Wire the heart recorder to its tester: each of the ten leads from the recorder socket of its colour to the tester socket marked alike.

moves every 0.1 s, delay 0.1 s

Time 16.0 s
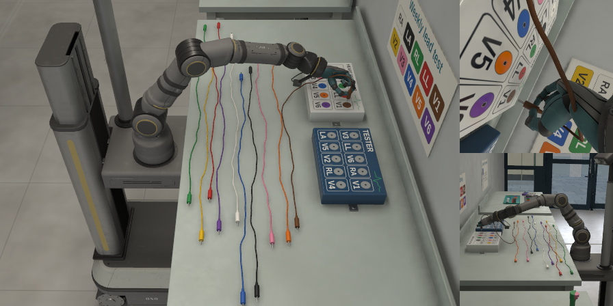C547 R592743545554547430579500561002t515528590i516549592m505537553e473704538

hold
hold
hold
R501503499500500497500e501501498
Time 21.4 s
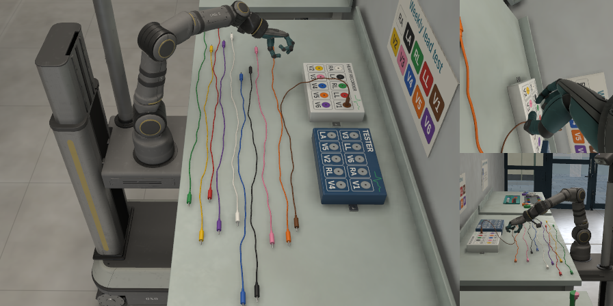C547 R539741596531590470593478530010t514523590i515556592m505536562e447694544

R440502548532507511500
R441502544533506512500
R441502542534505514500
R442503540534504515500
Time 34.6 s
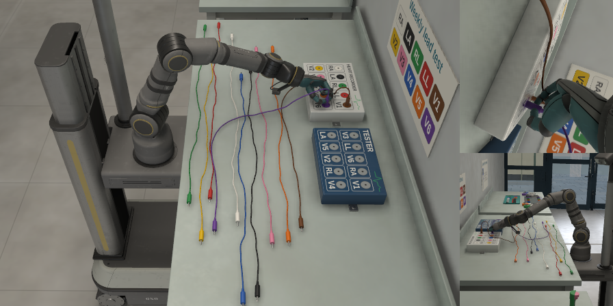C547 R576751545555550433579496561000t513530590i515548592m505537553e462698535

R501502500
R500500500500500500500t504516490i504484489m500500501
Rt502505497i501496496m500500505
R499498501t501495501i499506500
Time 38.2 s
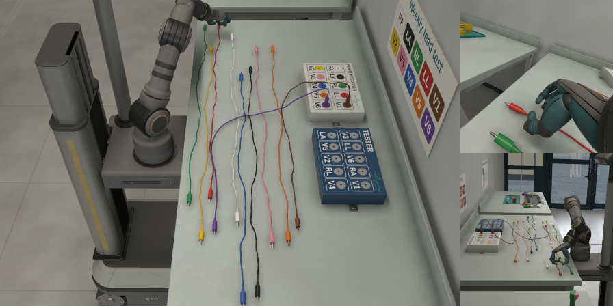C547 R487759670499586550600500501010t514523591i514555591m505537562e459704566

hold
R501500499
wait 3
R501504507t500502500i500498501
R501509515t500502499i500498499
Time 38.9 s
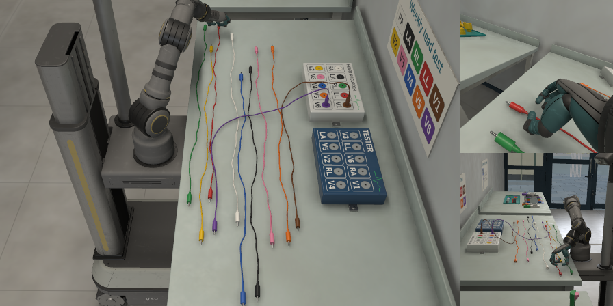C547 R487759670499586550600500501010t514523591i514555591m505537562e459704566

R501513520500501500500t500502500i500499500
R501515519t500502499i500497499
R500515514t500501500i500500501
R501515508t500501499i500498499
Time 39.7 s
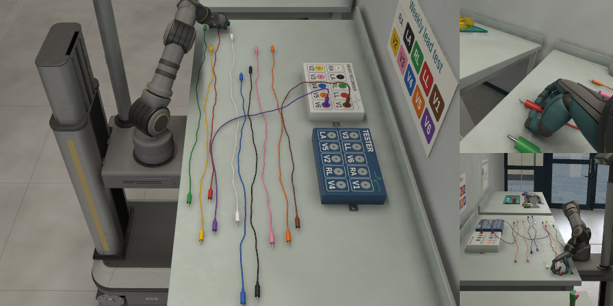C547 R487767677500587550600500501004t515527590i515550592m505537562e461711574

Rt500501499i500499499
Rt500504498i500496497m500500498
Rt501508496i501493495m500500497
hold
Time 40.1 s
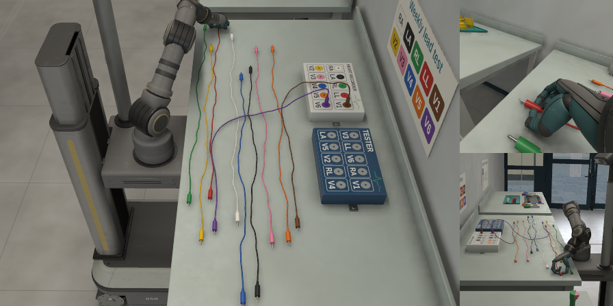C547 R487767677500587550600500501002t515528590i515549591m505537561e461711574

Rt500508497i501492497m500500497
hold
R501494499m500500497
R500483499t501508497
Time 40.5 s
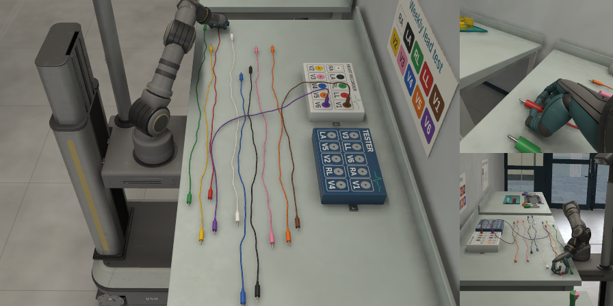C547 R487767677500587550600500501001t515528589i515548591m506537557e461711574

R503471496499500500500e501496494
R507463490497499499500t501505498i501495497m500500498
R518464479493497498500t501503499i501497498m500500498
R529470465487495496500t500503499m500500498
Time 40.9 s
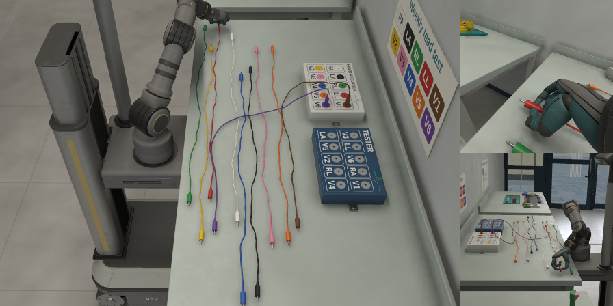C547 R489757675500588548600499502002t515528590i515548591m506537555e461709572

R540477452483494494500m500501498
R546483444480494493500
R549487441479493493500i500496498
R550488440478493493500t501505498i501495498
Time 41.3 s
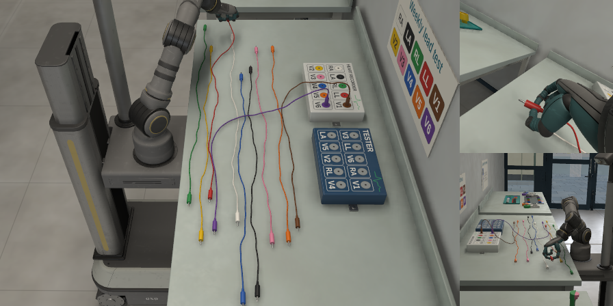C547 R501751661503595532599494508003t514528590i516549591m506538553e462704562

R550489440478493493500t501506497i501494497
R550489439478493493500t501507497i501493497
R549489440478493492500t501508496i501493496
R549489440478493492500i501492496e501495480
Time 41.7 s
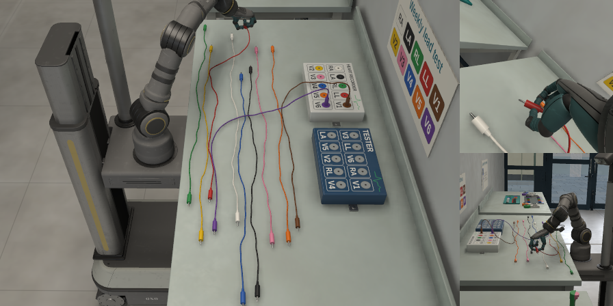C547 R519748639511599506597488519002t515528590i515548591m506538553e461700555

R549489440478493492500t502509496
R550489439478493493500
R550489439478493493500
R550490439478493493500
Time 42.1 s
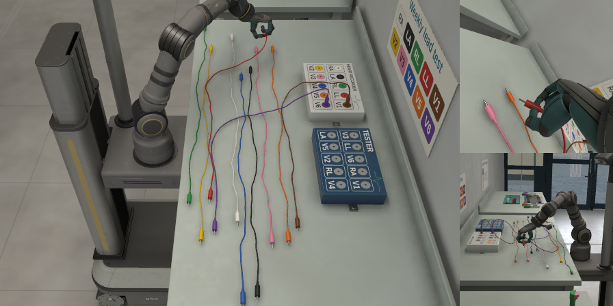C547 R535744619519597484594486530002t515529590i515548591m506538553e462699549

R549490440478493492500
R549490440478493492500
R549490440478493492500
R549490439478494493500
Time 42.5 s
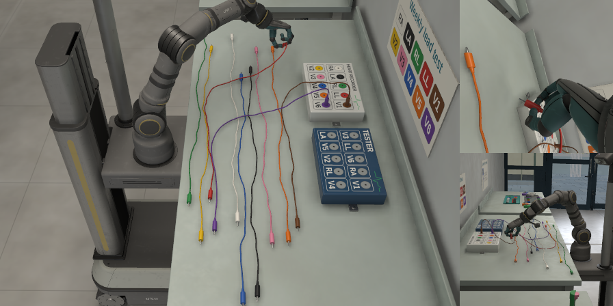C547 R552741600530588463590487541002t515529590i515548591m506538553e463699545

R549491439479493493500
R549491439479493493500
R549492440479493492500
R548494441478493492500
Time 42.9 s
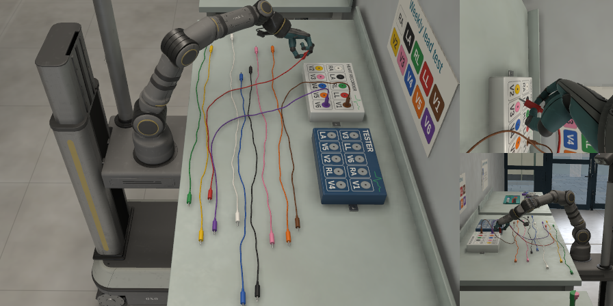C547 R566738582538577448586490549002t515529590i515548591m506538553e466700542

R546498446480494493500
R541503455482494494500
R536509465485495495500e519512492
R533515472487496495500
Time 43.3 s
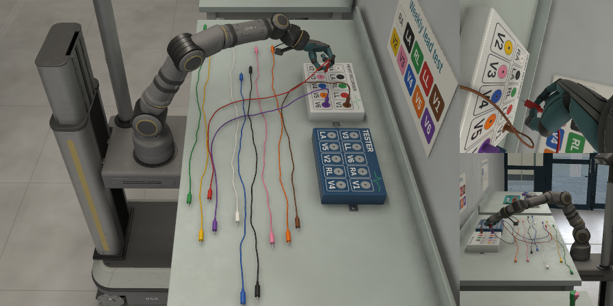C547 R581737565547561436582495557002t515529590i515548591m506538553e471703540

R530517478489496496500
R525517483491497496500t500506498i501494497
R519513488493497497500t500503499i501496498
R512509492495498498500
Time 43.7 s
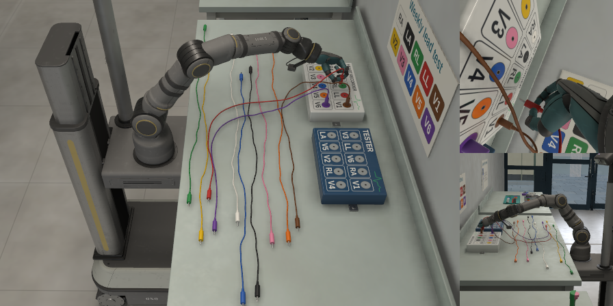C547 R591743558553549431580499561002t515528590i515548591m506538553e477707539

R507505495
hold
hold
R501500499
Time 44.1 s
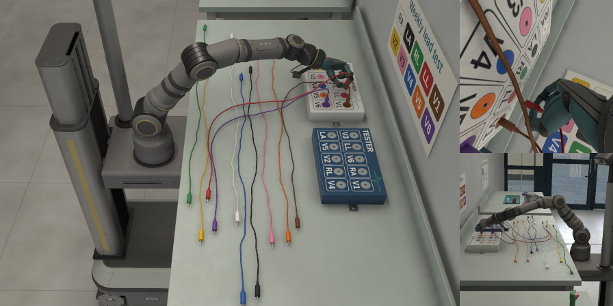C547 R593744557554547430579500561003t515528590i516548591m506538553e478708539

hold
hold
hold
hold
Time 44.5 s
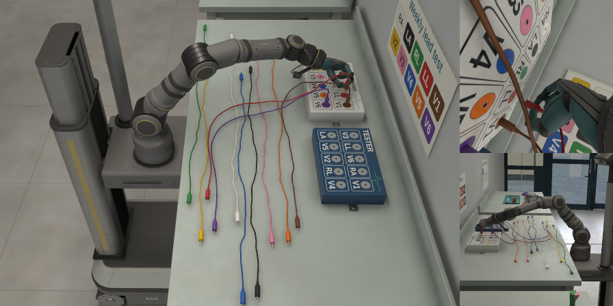C547 R593744557554547430579500561003t515528590i516548591m506538553e478708539

hold
hold
hold
hold
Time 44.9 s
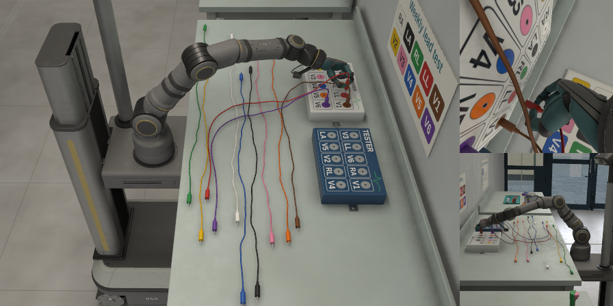C547 R593744557554547430579500561003t515528590i516548591m506538553e478708539

hold
hold
R500502499501500499500
R500505498501500498500
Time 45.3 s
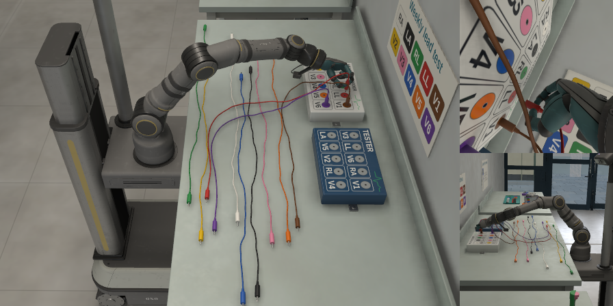C547 R593744557554547430579500561003t515528590i516548591m506538553e478708539

R499506498
R500507499
R500506499
R500508500
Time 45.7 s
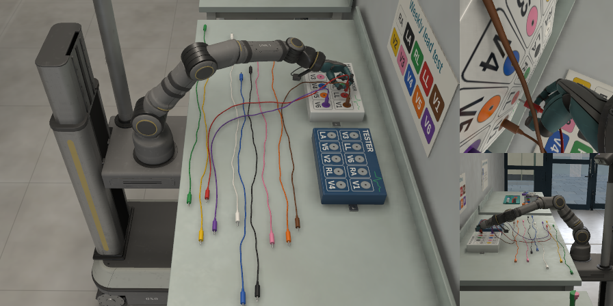C547 R593746556555547431579498561003t515528590i516548591m506538553e478708539

R500507499
R500506499
R500503499
R500502499501500500500
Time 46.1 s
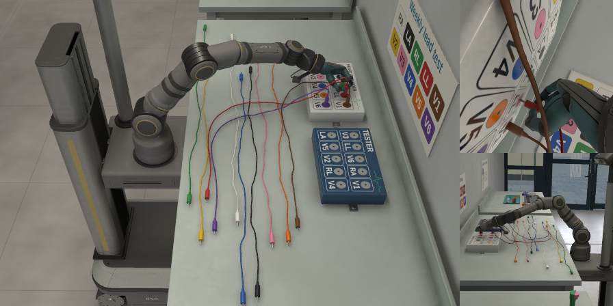C547 R593748556555547431579498561003t515528590i516548591m506538553e478708539

Rt500505499
Rt501506498i501495497
Rt501507498i501494497
Rt501507497i501493497
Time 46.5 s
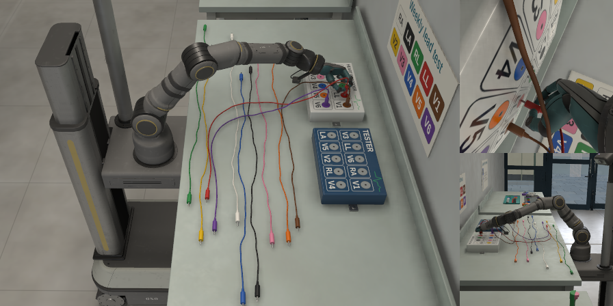C547 R593748557555547431579498562002t514528590i516548591m506538553e478708539

Rt501508496i501492496
Rt502509496i502491495
R500502499t503514493i503486492
R500504499t503520487i504481486
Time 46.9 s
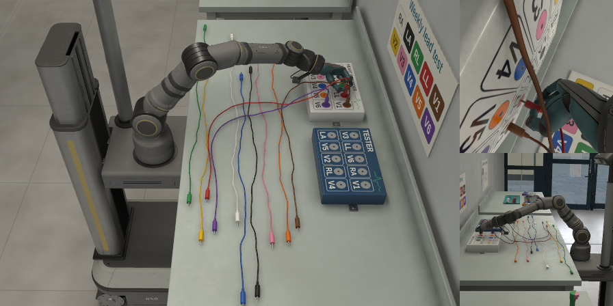C547 R593748557555547431579498562002t515529590i516548591m506538553e478708539

R500506499t503521487
R501508499i504481486
R501508499
R501508499
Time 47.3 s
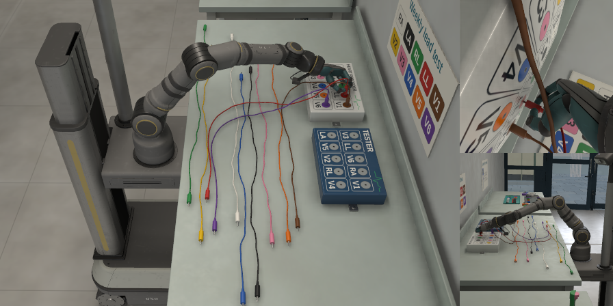C547 R593750556555547431579497561001t514530590i515548591m506538553e478708539

R500508499
hold
hold
hold
